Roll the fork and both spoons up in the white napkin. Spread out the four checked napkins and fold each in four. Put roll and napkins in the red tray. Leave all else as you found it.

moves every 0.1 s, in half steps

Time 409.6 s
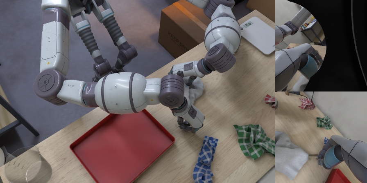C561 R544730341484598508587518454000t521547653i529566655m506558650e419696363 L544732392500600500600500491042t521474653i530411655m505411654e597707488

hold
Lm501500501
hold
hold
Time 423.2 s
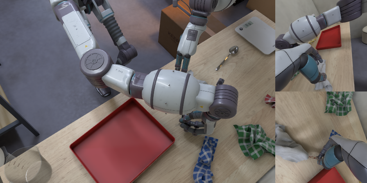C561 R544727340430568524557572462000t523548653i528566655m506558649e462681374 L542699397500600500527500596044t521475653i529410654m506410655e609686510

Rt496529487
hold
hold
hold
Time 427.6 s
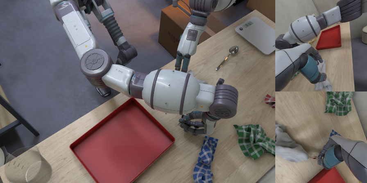C561 R544727340430568524557572461000t522547653i528566655m506559649e462681374 L542699397500600500527500596044t521475653i529410654m506410655e609686510

hold
hold
hold
hold
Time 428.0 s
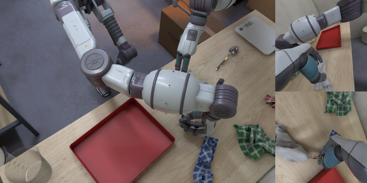C561 R544727340430568524557572461000t522547653i528566655m506559649e462681374 L542699397500600500527500596044t521475653i529410654m506410655e609686510

hold
hold
hold
hold
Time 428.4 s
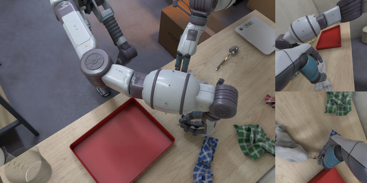C561 R544727340430568524557572461000t522547653i528566655m506559649e462681374 L542699397500600500527500596044t521475653i529410654m506410655e609686510

hold
hold
hold
hold
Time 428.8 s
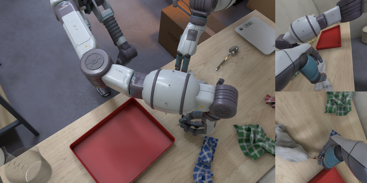C561 R544727340430568524557572461000t522547653i528566655m506559649e462681374 L542699397500600500527500596044t521475653i529410654m506410655e609686510

hold
hold
L501502488500502500500t500499500i501501500m500501500
L504506476500504500500t500496500i501504500m500504500
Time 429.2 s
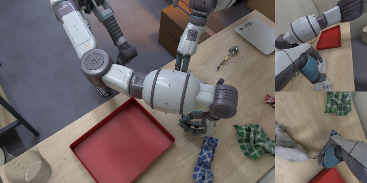C561 R544727340430568524557572461000t522547653i528566655m506559649e462681374 L542699396500600500528500596044t521474653i530410654m506410654e609686510

L505510466500504500500t500493499i500504499m500502499
L505514464500504500500t500499500i500501500m500501500
L503516468t500499500i499500500m500501500
L502516476t501491498i500506499m500504499
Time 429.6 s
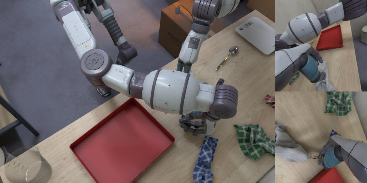C561 R544727340430568524557572461000t522547653i528566655m506559649e462681374 L543702389500600501531499595038t521471653i530413654m506413654e607688505

L501520486t500500501i500500501m500501500e498504496
L503526492t500498500i500501500m500501500
L501534494t499505501i500498501m500499501
Rt490529487i501483493 L501538494i500499500
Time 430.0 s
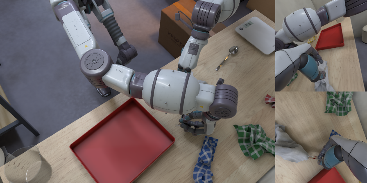C561 R544727340430568524557572461000t522547653i528566655m506559649e462681374 L543707387500600501530500595033t522468653i530415654m506414654e607690504

L500540496
L500538498t500501500
Ri498486494 L500532498
R500498500502500500500 L500524498
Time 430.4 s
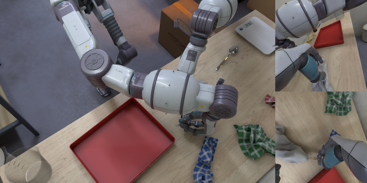C561 R544727340430568524557572461000t521547653i532565655m506559649e462681374 L543715386500600500530500595036t521470653i530414655m506414655e607694505

L500514500500502500500
hold
L500500500
hold
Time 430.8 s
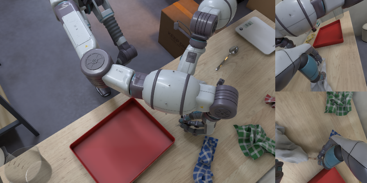C561 R544727340430568524557573462000t521547653i530565655m506559649e463681374 L543717386500600500531500595036t521470653i530414655m506414655e607695505

hold
Lt500498500i500502500m500502500
Lt500495500i500505500m500505500
Lm500505500
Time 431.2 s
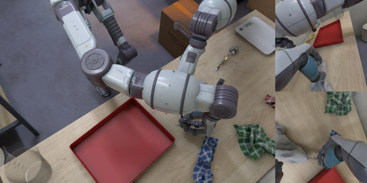C561 R544727340430568524557573462000t520547653i530565655m506559649e463681374 L543717386500600500531500595032t521468653i530416655m506416655e607696505

Lt500496500i500505500m500505500
Rt493530486 Lt500496500i500505500m500505500
Li500505500m500505500
Lt500496500i500505500m500505500
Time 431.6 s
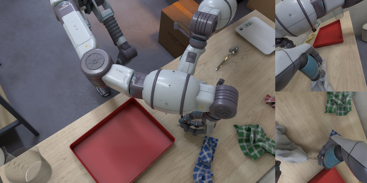C561 R544727340430568524557573462000t520547653i530565655m506559649e463681374 L543717386500600500531500595020t522463653i530422655m506423655e607696505

Lt500496500i500505500m500505500
Lt500496500i500505500m500505500
Lt500496500i500506500m500505500
Lt500496500i500506500m500506500
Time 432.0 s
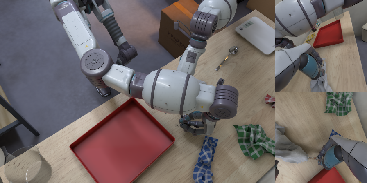C561 R544727340430568524557573462000t520547653i530565655m506559649e463681374 L543717386500600500531500595011t522459653i530428655m506428655e607695505

Lt500496500i500506500m500506500
Lt500496500i500502500m500505500
Lt500496500i500500499
Lt499495500
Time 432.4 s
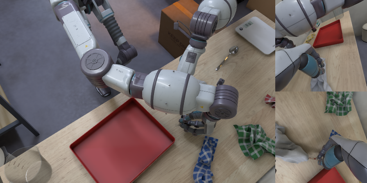C561 R544727340430567524557573462000t521547653i530565655m506559649e463681374 L543717386500600500531500595000t522454653i530432655m506435655e607696505

Lt499495500
Lt500499500i500501500
Lt501489496i500509497m500505497
Lt503477490i499517493m501509495
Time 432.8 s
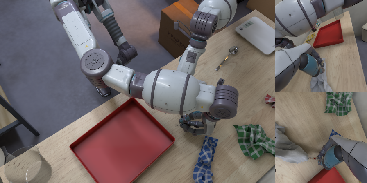C561 R544727340430567524557573462000t520547653i530565655m506559649e463681374 L543717386500600500531500595000t522451653i530432654m506436654e607695505

Lt504469485i499522490m501511494
hold
Lm501511495
Lt503474488i500519492m501510495
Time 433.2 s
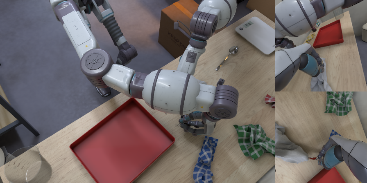C561 R544727340430567524557573462000t520547653i530565655m506559649e463681375 L543717386500600500531500595000t522449652i529434654m506437654e607695505

Lt502480492i500514494m500508496
hold
hold
hold
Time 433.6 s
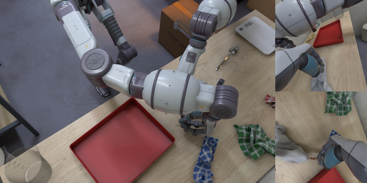C561 R544727340430567524557573462000t520547653i530565655m506559649e463681375 L543717386500600500531500595000t521449652i529434654m505437654e607696505

hold
hold
Rt497528488
Rt497514495i499493498m501493496
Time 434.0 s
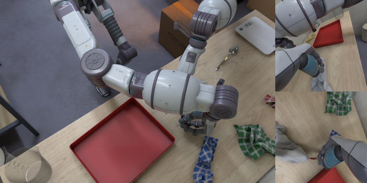C561 R544727340430567524557573462000t521547653i530565655m506559649e463681375 L543717386500600500531500595000t521449652i529434654m505437654e607696505

Rt499500500i500501500m500499500
Rt500499500m499500500
Rm500501500
Rt499500499i500501499m500501499
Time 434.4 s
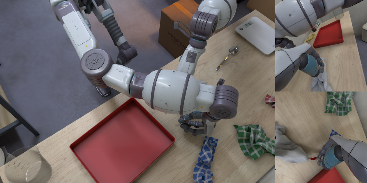C561 R544727340430567524557573462000t521544654i530567655m506561650e463681375 L543717386500600500531500595000t521449652i529434654m505437654e607696505

Rt499499499m500501499
Rt499495499i500506499m499506500
Rt500491500i500512500m499514503 Lt504477490i500516493
Rt501491500i500513500m500518504 Lt503479491i500514494
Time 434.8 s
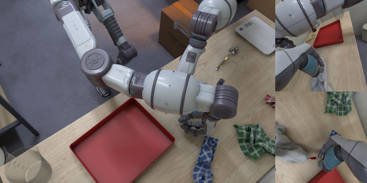C561 R544727340430567524557573462010t520540653i530573654m506568651e463681375 L543717386500600500531500595000t521449652i529434654m505437654e607695505

Rt501496501i499507501m500512504 Lt503481492
hold
hold
hold
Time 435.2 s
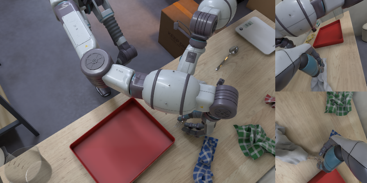C561 R544727340430567524557573462024t521536654i530581655m506580655e463681375 L543717386500600500531500595000t521448652i530434654m505437654e607695505

hold
hold
hold
hold
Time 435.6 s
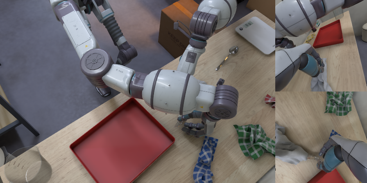C561 R544727340430567524557573462024t521536654i530580655m506580655e463681375 L543717386500600500531500595000t521448652i530434654m505437654e607695505

hold
hold
hold
R508494497
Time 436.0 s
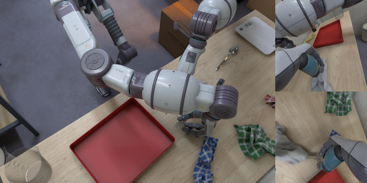C561 R544727340430567524557573462024t521536654i530580655m506580655e463681375 L543717386500600500531500595000t521448652i530434654m505437654e607695505

R517486494
R527480494
R529476493
R529474491
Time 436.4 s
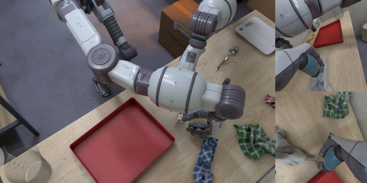C561 R548724339430567525557573462024t521536654i530580655m506580655e470678378 L543717386500600500531500595000t521448652i530434654m505437654e607695505

R525476490
R519480494
R510482497498498500500
R502486498496498496500 Lt504480492i499515493
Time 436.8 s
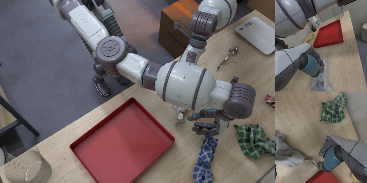C561 R553719337430567525557573462024t521536654i530580655m506580655e477674383 L543717386500600500531500595000t521448652i530434654m505437654e607695505

R496488500495496489500 L500500498500500502500t505479491i499516493m502509496
R490488497494496483500 L502500498502500504500t505477490i500517492m502509495
R486488499492496477500e420506452 L502500498503500506500t505476490i500519492m501510495
R486490501493494471500e412510450 L502500498503498506500t504474489i499520491
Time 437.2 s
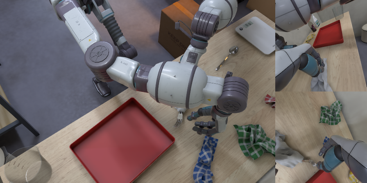C561 R552716337437576518566564461024t521536654i529580655m506580655e465675376 L543717386498600501531499595000t522448652i531434654m506437654e607696505

R484488500493494469500 L504498498503498506500t504473487m501511494
R482490500493494469500 L504498496503500508500i499521490
R482492500493492469500 L506498497503500508500t505473488
R484496500493492471500 L504500496505500509500
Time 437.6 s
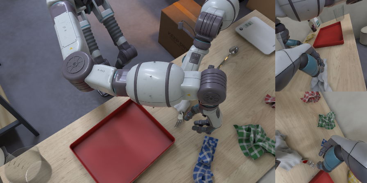C561 R550714337455589510580545461024t521536654i529580655m506580655e446679368 L544716385493600504531499595000t522448652i531434654m507437654e606696505

R484498500495494471500 L504500496505500511500e500498500
R484498502497494472500 L507498495507500513500
R482500502497492470500 L511498495507500515500
R482502502497490468500 L511498493508500517500
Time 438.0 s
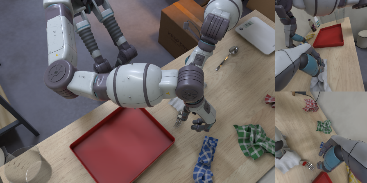C561 R547714337474596503590526464024t521536654i529580655m506580655e430685364 L545715385485599508531497595000t522448652i531435654m507437654e606696504

R482504502497490468500 L513498491510500519500
R484504502499490472500 L513500491510500521500
R484504502500492476500 L513500491510498521500
R488504503500494482500e452520499 L515500491512498521500
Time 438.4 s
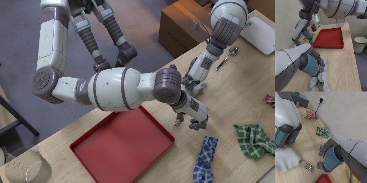C561 R544715338494600500595505470024t521536654i529580655m506580655e416693362 L547714383472595515531495595000t522448652i531435654m507437654e605698502

R489506505501496488500 L515500491512500521500
R493508505501498494500 L517502490512500523500
R495514506 L517504488514500525500
R497514506 L519504488513500527500t504474488i498515492m500514492
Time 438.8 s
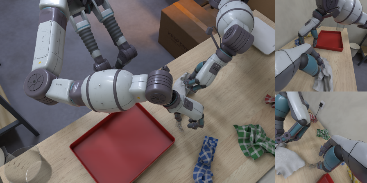C561 R543716339500600499596500472024t521536654i529580655m506580655e411695363 L550714381457587523533491594000t520444651i531439652m507441652e603701499

R497514506 L519502488513498527500t505475488i498515493m500505497
R498512504 L517500492512498523500m500505497
R496510504 L511502493508500517500
L506502497505500509500
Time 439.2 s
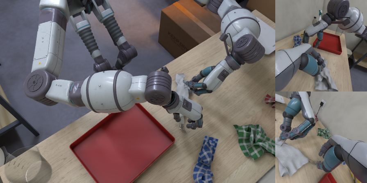C561 R542719340500600499596500472024t521536654i529580655m506580655e410697363 L553714380443576530534489593000t521443650i533437653m507441652e601705495

L502500498
hold
hold
Lt504479490i496515493m500505497
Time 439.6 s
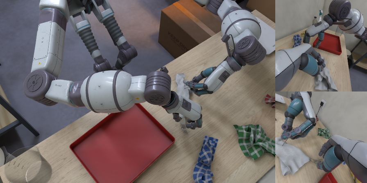C561 R542719340500600499596500472024t521536654i529580655m506580655e409697363 L553714379442576530534488593000t521443650i533437653m507441652e601705495

Lt503485493i496511495m500503498
Lt503485494
hold
Lt504483493i497514494m500506498
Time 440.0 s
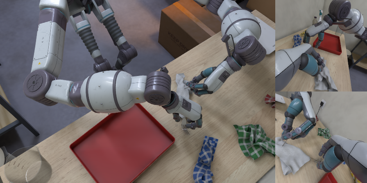C561 R542719340500600499596500472024t521536654i529580655m506580655e409697363 L553714379442576530534488593000t520444651i531436654m506440652e601705495

Lt505480491i498516493m501507497
Lt505477489i498518491m501507496
Lt506475488i499519491m501508496
hold
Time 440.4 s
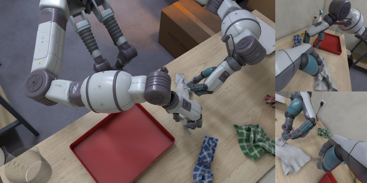C561 R542719340500600499596500472024t521536654i529580655m506580655e409697363 L553714379442576530534488593000t518444651i526434654m506440653e601705495

Li502521491m501506496
hold
hold
Li492514493
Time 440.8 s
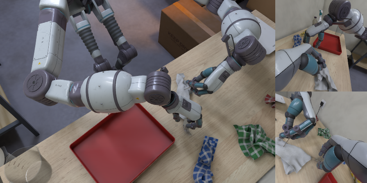C561 R542719340500600499596500472024t521536654i529580655m506580655e409697363 L553713379442576530534488593000t522439649i536442652m506439653e601705495

Li493511495
Li495514493
Li498517491
hold
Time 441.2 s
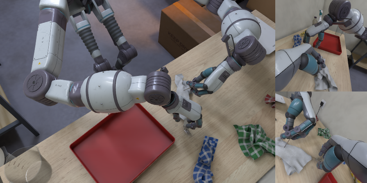C561 R542719340500600499596500472024t521536654i529580655m506580655e409697363 L553714379442576530534488593000t521437649i534441652m506438653e601705495

Li495513493
hold
Li493510495
hold
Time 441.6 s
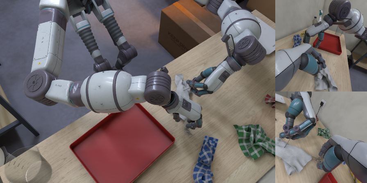C561 R542719340500600499596500472024t521536654i529580655m506580655e409697363 L553714379442576530534488593000t521437648i535442652m506438653e601705495

Li494512494
Li497515492
Lt506487494i498513494m502508496
Lt506484492i498514493m502509496
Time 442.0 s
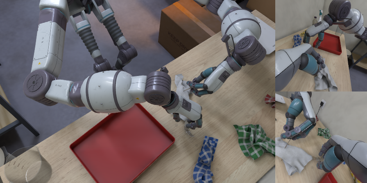C561 R542719340500600499596500472024t521536654i529580655m506580655e409697363 L553714379442576530534488593000t519436648i532440653m505437654e601705495

Lt506483491i497515492m501510495
hold
hold
Li496513493
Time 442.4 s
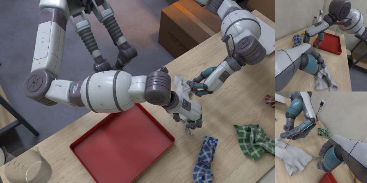C561 R542719340500600499596500472024t521536654i529580655m506580655e409697363 L553714379442576530534488593000t520436648i533441652m504437653e601705495

hold
hold
Lt506485493i497513494m502509496
Lt505488494i497512494m502508496
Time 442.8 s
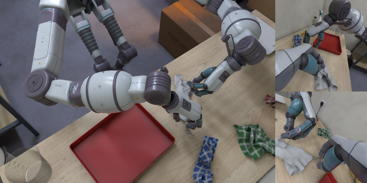C561 R542719340500600499596500472024t521536654i529580655m506580655e409697363 L553714379442576530534488593000t519436648i531440652m504437653e601705495

Lt506487494
hold
Lt507489495i500511495m503508496
Lt506492497i500509496m503507497
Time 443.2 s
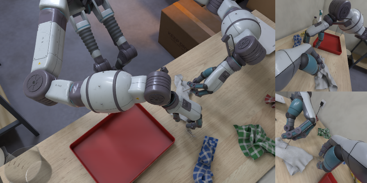C561 R542719340500600499596500472024t521536654i529580655m506580655e409697363 L553714379442576530534488593000t517436648i529440652m503436654e601705495

Lt506489495i500511495m503509496
Lt506490495
Lt504496498i498506497m502506497
Lt503500500i498504498m501505498
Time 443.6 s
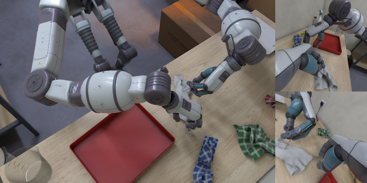C561 R542719340500600499596500472024t521536654i529580655m506580655e409697363 L553714379442576530534488593000t519436648i532440652m505436654e601705495

Lt504498500i498505498
Lt504495498i498507497m501507497
Lt505492496i498509495m502508496
Lt505489495i498512495m502509496
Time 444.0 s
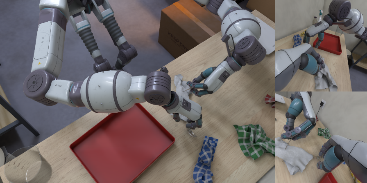C561 R542719340500600499596500472024t521536654i529580655m506580655e409697363 L553714379442576530534488593000t519436648i531440652m505436654e601705495

Lt506487493i498513494m502510495
Lt506484492i498515493m502511495
Lt506487493i498513493m502510495
Lt505492496i499509495m502508496
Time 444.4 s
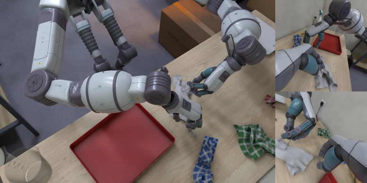C561 R542719340500600499596500472024t521536654i529580655m506580655e409697363 L553714379442576530534488593000t518436648i529440653m505435654e601705495

Lt505493497i499508496
Lt505490496i498510496m501509496
Lt506487494i498512494m501510495
R502502498500498498500t500505500i500496500m500497500 L498498500t506484492i499514493m502511495
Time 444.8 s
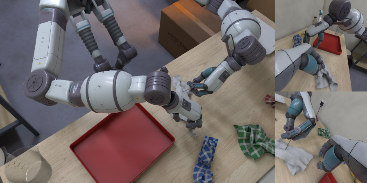C561 R542719340500600499596500472024t521536654i529580655m506580655e409697363 L553714379442576530534488593000t518436648i530440653m504435654e601705495

R504504496500494498500t500507500i500494500m500495500 L494498499t507483491i499515492m503512494
R507506495500488500500i500494500m500495500 L490498499t505485492i498513494m502511495
R509508495500482500500t500506500i500494500m500494500 L488498499t502492495i496506497m500508496
R513510493500478500500t500505500i500494500m500494500 L486496499t501499499i497502500m500506498e502494498
